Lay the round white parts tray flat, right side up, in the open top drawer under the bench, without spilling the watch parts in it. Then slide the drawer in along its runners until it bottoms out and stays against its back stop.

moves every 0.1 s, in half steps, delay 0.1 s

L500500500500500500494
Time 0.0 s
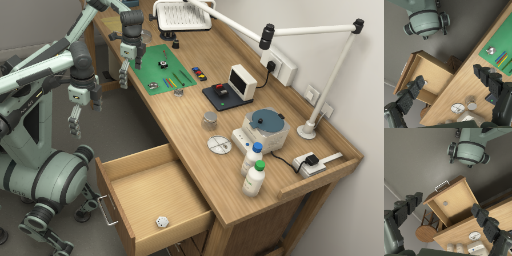C544 R449705454500600500529500596116e374673426 L474717530500600500529500596116e434679602

L508504494499500498500
L522510486498502496500
L540518472497502493500
L557526460494504487500e519504474
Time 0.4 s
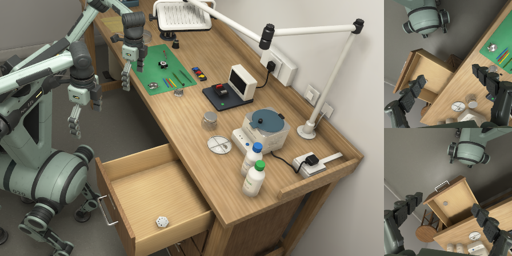C544 R449705454500600500529500596116e374673426 L477719527502600499530500595110e435679600

L569532453493506479500e519504474
L577534447491506474500e523508477
L581536445488508472500e524510479
L583536445487508471500e522512480
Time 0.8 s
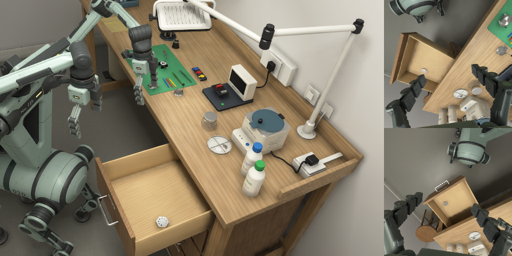C544 R449705454500600500529500596116e374673426 L492726516517598493534500594110e440680594

L583536445486508469500e522514480
L583534445487508471500e524516479
L584534446488508472500e528518475
L585536450492506475500e530522469
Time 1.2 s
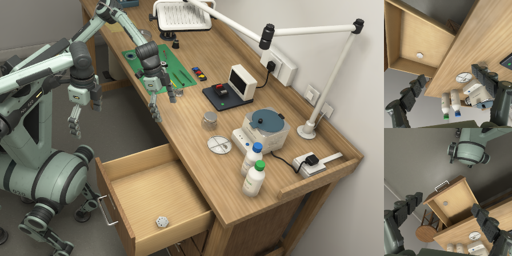C544 R449705454500600500529500596116e374673426 L511734504536592483540501592110e446684589

L588536457493504483500e534528463
L592536467496502491500e538534457
L596536480498502494500e540540457
L596534491
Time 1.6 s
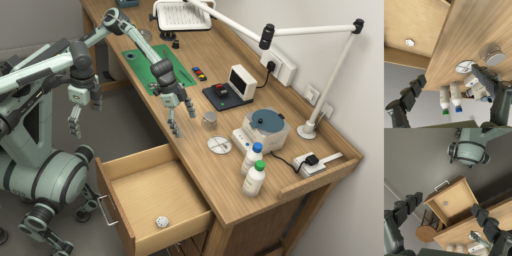C544 R449705454500600500529500596116e374673426 L530742495544587479543500590110e454690580

L595532503
L592528512
L582524519
L568520521
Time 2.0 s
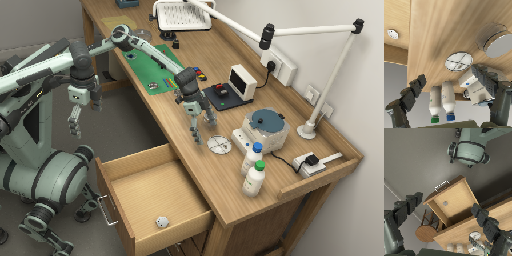C544 R449705454500600500529500596116e374673426 L550749496544587479543500590110e462701570

L552512519
L534508514
L519504509
hold
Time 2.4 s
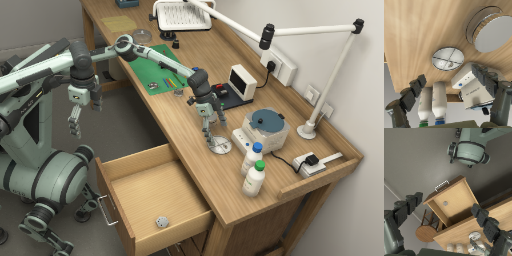C544 R449705454500600500529500596116e374673426 L560752500544587479543500590110e466709565

hold
hold
hold
L504516498
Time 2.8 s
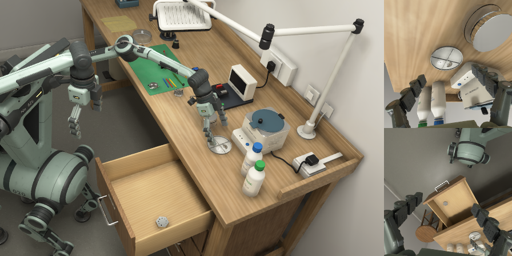C544 R449705454500600500529500596116e374673426 L561751500545587479543500590110e466709565

L509532496
L511544495
L511542495499500498500
L507534497
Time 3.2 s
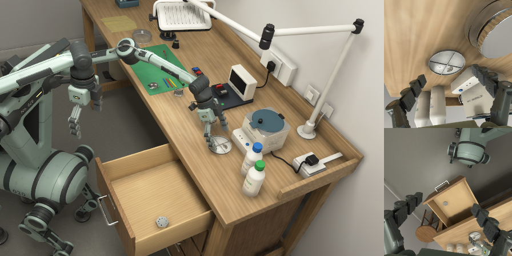C544 R449705454500600500529500596116e374673426 L562759499545587479543500590110e467712564

L506522498
L504510498
hold
hold
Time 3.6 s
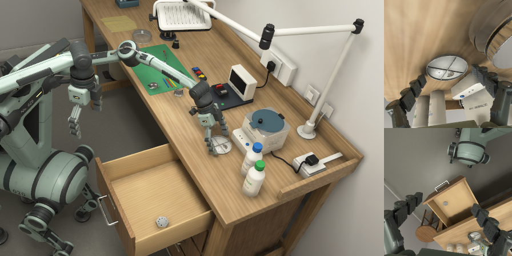C544 R449705454500600500529500596116e374673426 L564763499545586478543500590110e469714564

L500500500500500500482
hold
hold
hold
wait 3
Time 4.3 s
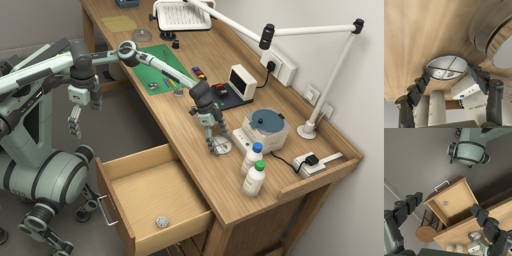C544 R449705454500600500529500596116e374673426 L564763499545586478543500590096e469714564

hold
L500500500500500500494
hold
hold
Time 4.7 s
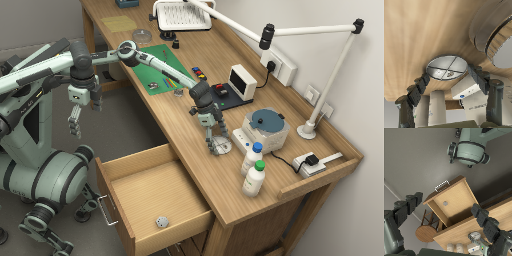C544 R449705454500600500529500596116e374673426 L564763499546586479543500590096e469714564

L497490499
L497478497
L495466498
L494462496
L494466496
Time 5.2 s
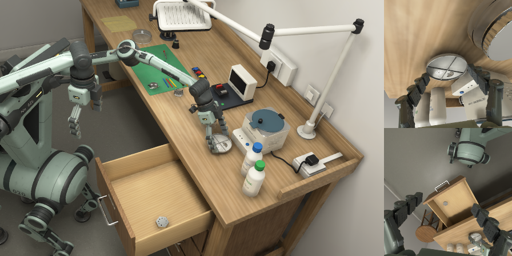C544 R449705454500600500529500596116e374673426 L563759499545586478543500590096e468713564

L497478497
L500490500
L500498500
hold
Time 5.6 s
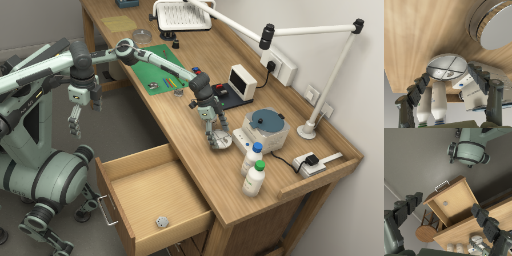C544 R449705454500600500529500596116e374673426 L562753498545586478543500590096e467711562

hold
L483500492
L464500483
L444498472500498500500
L429498463500494500500
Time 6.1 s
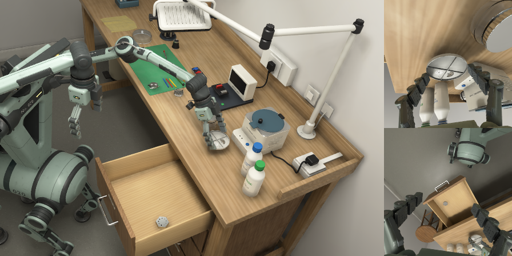C544 R449705454500600500529500596116e374673426 L558753496546586478543500590096e466709565

L418500457501490502500
L410500454501486502500
L407500451501482502500
L408500453501480502500
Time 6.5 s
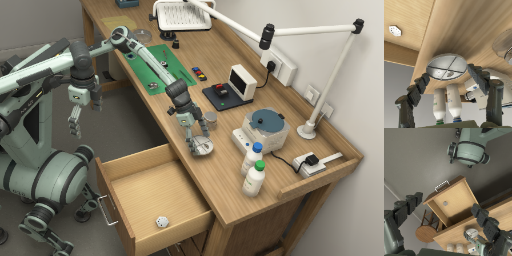C544 R449705454500600500529500596116e374673426 L541753487548586482536500593096e461700567

L410506454501480502500
L413512455501480502500
L427528462499482503500
L443548470499486503500
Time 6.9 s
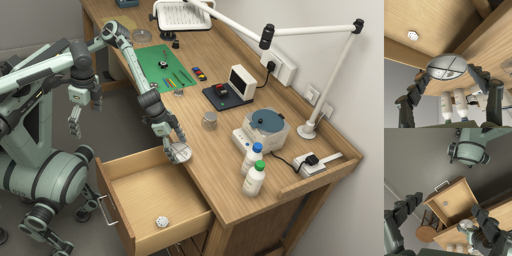C544 R449705454500600500529500596116e374673426 L521755477550586490521499598096e455692560

L463572481500488500500
L480590489500488500500e503516466
L492600497e512526473
L498602501501498502500e532546488
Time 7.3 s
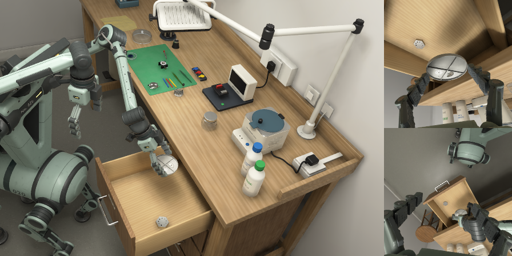C544 R449705454500600500529500596116e374673426 L512770472550586495510500599096e453693552

L500602500e535554491
L500604500e535558491
L500602500e534562492
R500500500 L500598500e533568495
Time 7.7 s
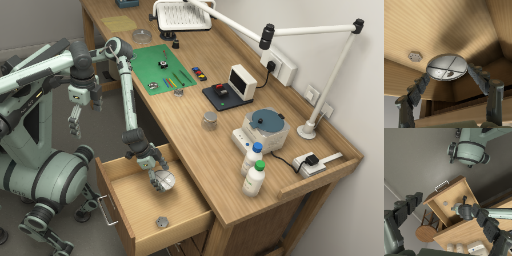C544 R449705454500600500529500596116e374673426 L511793472550587496509499600096e460704549

L500588500e530568498
L501574502
L500554500
L498538501e510530498
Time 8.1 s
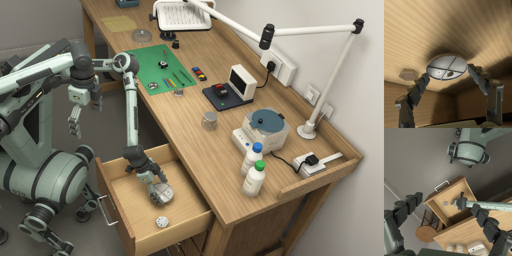C544 R449705454500600500529500596116e374673426 L512812472550587496509499600096e466718548

L500524500e511530506
L501514502e509522505
L500508500e504512505
hold
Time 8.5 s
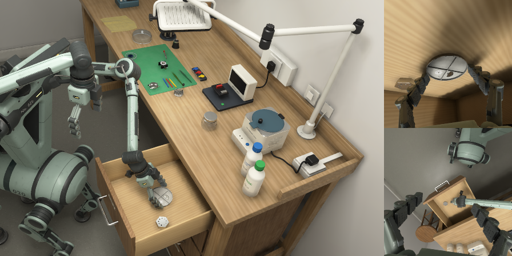C544 R449705454500600500529500596116e374673426 L511818472550587496509500600096e468723548

L500508500500500500500
hold
L500500500
hold
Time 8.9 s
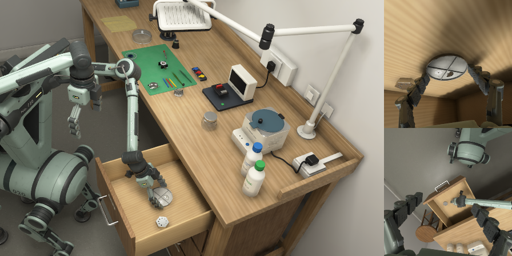C544 R449705454500600500529500596116e374673426 L511818472550587495509500600096e469724548

hold
hold
L500500500500500500510
hold
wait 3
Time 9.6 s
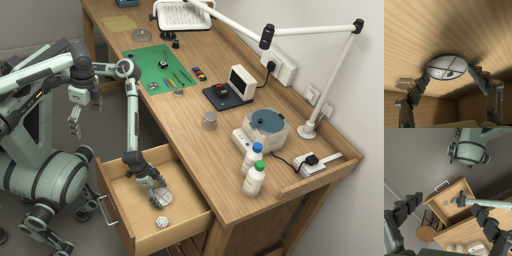C544 R449705454500600500529500596116e374673426 L511818472550587495509500600097e469724548

hold
hold
hold
R499518498501498497460e497512477 L501484502
R498540494501494493460e495528452 L501464502
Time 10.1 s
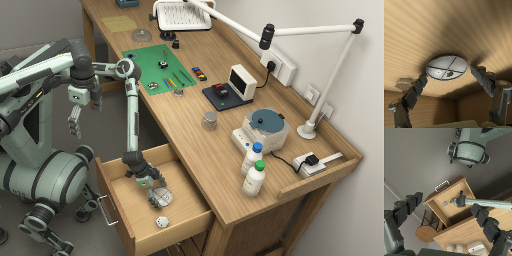C544 R449705454500600500529500596116e374673426 L511818472550587495509500600106e469724548

R493564490501488487460e490550426 L500438500
R493578490502482480500e485570411 L497416499
R493582490503478477500e474572415 L500400500
R493582490505476476460e469574424 L500394500
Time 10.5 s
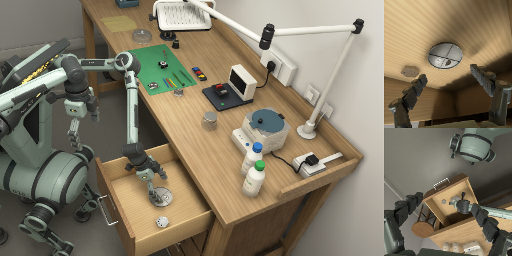C544 R448718452510599501520497598112e372683411 L511805472550586495509500600106e467717551

R496578491504476474460e469580428 L500392500
R495574489504478474460e465578439 L500392500
R493572490502476475460e456574449 L499392503
R494570492502476475460e452574455 L494394507
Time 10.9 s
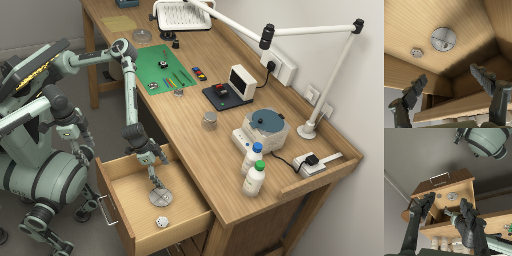C544 R447736450529595507502492600058e365700395 L511781472550587495509500600106e463706555

R496568491504476474460 L485400520501498497500
R494570492504476474471 L472408536499498494500
R494572492502476475500 L457426556499500492500
R495572493501476473500 L447446569499500492500
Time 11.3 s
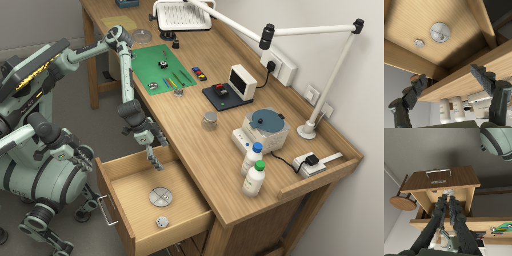C544 R446751448546587516481492598000e354718386 L508758476552585495509500600106e458696562

R498578496501476473500 L442464577501500493500
R503584497502478475500 L440478578502500495500
R512590502503480477500 L447488569500498496500e470478567
R520590506502482480500 L457492556501498497500e475484552
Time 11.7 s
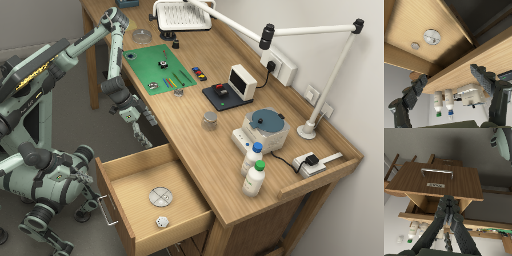C544 R446769447559576526463497593000e341739383 L495749493557582494510500600106e452688581

R524578509501488487500 L470496541e484492538
R524562511500494496500 L481500528
R522544510 L490500513
R518528505 L497500503
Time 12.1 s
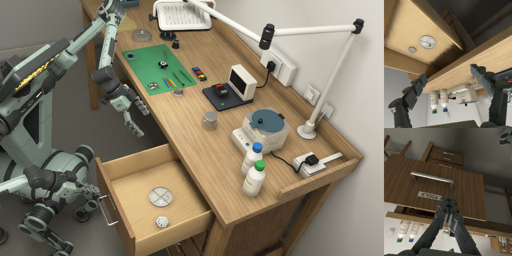C544 R451786449564569534453500588000e340743383 L488747502559581494509500600106e448686590

R510514502 L500502500500500500500
hold
hold
hold
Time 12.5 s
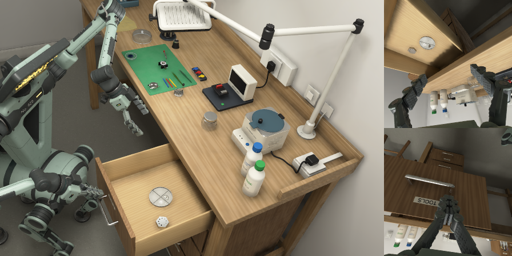C544 R453790450563570534453500588000e344742382 L487748503559581495509500600106e448686590

R508500503
R515500509
R517500510
R519498509
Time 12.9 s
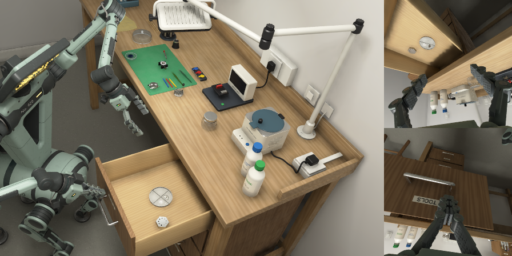C544 R455790451563570533453500588000e346740382 L488748503559581495509500600106e448686590

R524498511
R534500518
R550500524
R564500533
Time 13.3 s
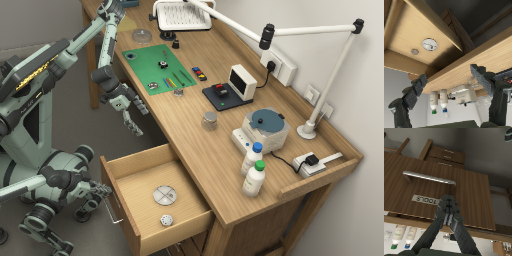C544 R461790455563570533453500588000e354736382 L487747503559581495509500600106e448686590

R578500540
R587498545e607460526
R590498546e606466535
R590498546e600478540
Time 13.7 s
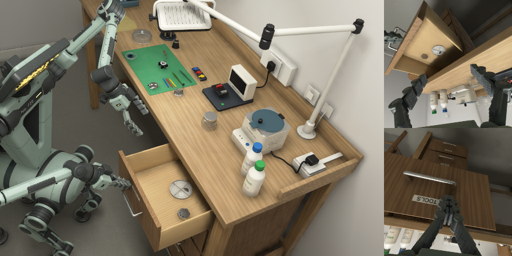C544 R479790464563570533453500588000e377727386 L487747503559581495509500600106e448686590

R589500544e593486543
R589500544e585488546
R589498544
R587498545
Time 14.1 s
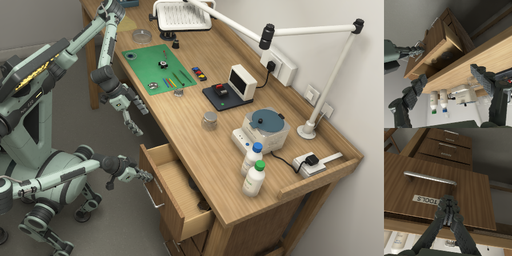C544 R499790474563570533453500588000e399723396 L487747503559581495509500600106e448686590

R584498544
R581498541
R570500535
R556500528
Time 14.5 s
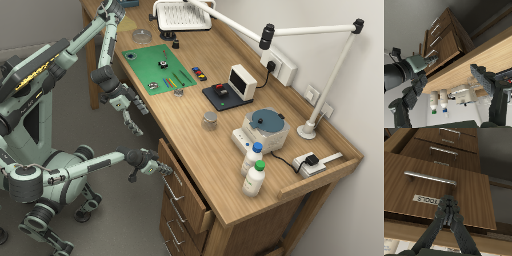C544 R517789484563570533453500588000e415723408 L487748503559581495509500600106e448686590

R539500520
R527500512
R516500506
R510500502
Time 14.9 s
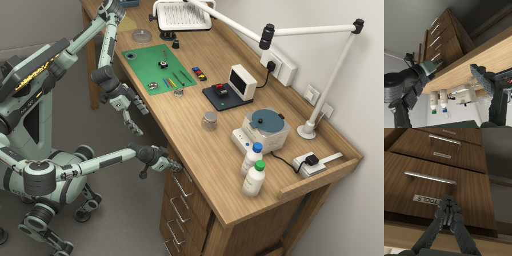C544 R525790488563570533453500588000e422725415 L487748503559581495509500600106e448686590

R505500502
R505500502
hold
R503500501
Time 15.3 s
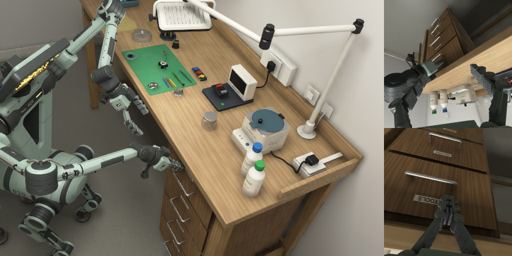C544 R526790488563570533453500588000e423726416 L487748503559581495509500600106e448686590

R503500501
R505500502
R505500502
R505500502
R505500502
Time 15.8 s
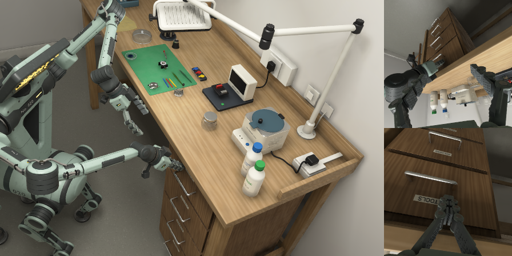C544 R527790488563570533453500588000e423726417 L487748503559581495509500600106e448686590

R505500502
R505500502
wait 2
R491496495501500497540
R472492486501500497540e478482479
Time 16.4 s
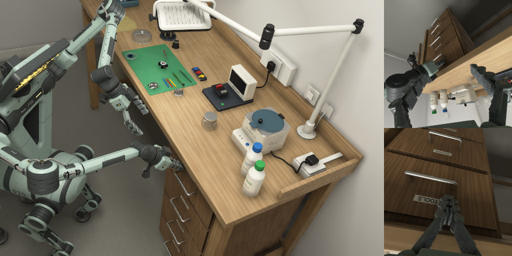C544 R527790489563570533453500588000e424726417 L487747503559581495509500600106e448686590

R446490471500500500540
R431486462500500500540
R429486463501500502540
R436488469501500502540
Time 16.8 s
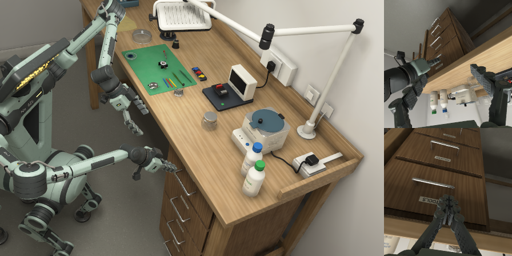C544 R517787483564569534453500589005e415722409 L487748503559581494509500600106e448686590

R453492477499500503540
R469496483498500501530
R483500492
hold
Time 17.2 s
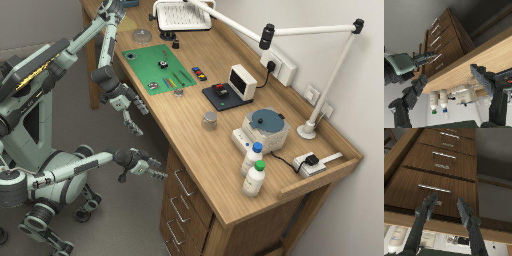C544 R506785478564569533454500589058e406721402 L487748503559581494509500600106e448686590

hold
R500500500
hold
hold
